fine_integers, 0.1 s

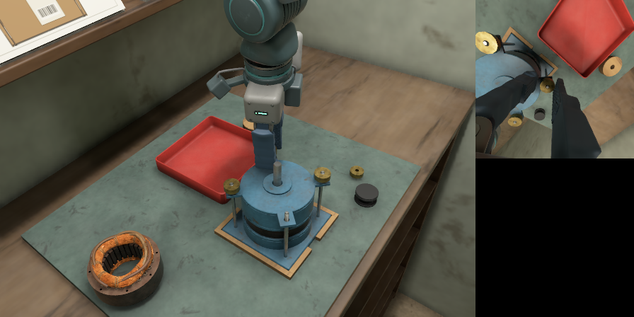R 526 -315 121, 1 -14 -99, 5 -99 14, 31. Camera 412 180 545, 25 -71 -66, -96 -28 -6
52578,-31462,12072,30035,767,121,3097

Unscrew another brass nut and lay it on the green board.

52644,-31376,11928,29953,686,110,3117
